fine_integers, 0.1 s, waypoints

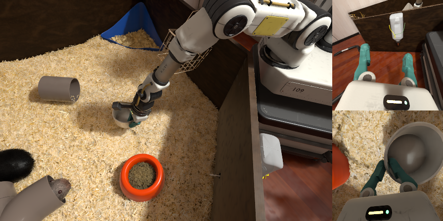R 278 -631 100, 15 -35 -92, -77 -63 12, 4. L 368 122 371, 26 -96 -14, -88 -17 -44, 72. Camera 641 -444 742, -58 -9 -81, -24 97 7
27771,-63062,10016,25849,-11973,4155,387,36795,12176,37071,12940,-15757,16069,7200

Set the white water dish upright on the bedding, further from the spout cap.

28248,-67383,8593,25813,-11697,4131,0,36755,12207,37074,12918,-15749,16085,7200
